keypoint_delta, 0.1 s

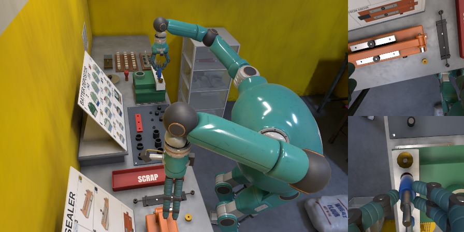R -35 667 1240, 1 100 1, -98 2 -20, 15, tips 0 -17 146, 12 15 147, -12 15 147. L 34 561 392, 0 100 0, 8 0 100, 126, tips 0 75 145, 12 -74 147, -12 -74 147. Base. Camera 862, 4 63 78, 100 -7 0

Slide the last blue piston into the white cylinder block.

R500505500486500497514500503t500511496i500491497m500492497 L500500500 B500500500
